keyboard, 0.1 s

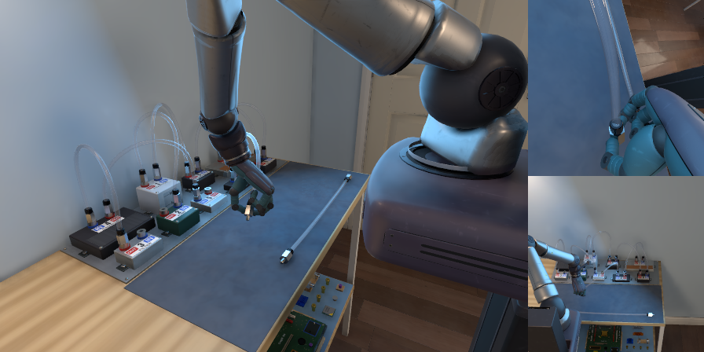R -47 378 629, -27 94 -19, 95 30 11, 5, tips 20 33 107, 18 61 109, 6 45 62, -10 43 56, -22 42 50. Base. Camera 451, -1 40 91, 100 3 0

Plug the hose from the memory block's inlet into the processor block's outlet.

> a8 r4 i2 q3 j2 x5
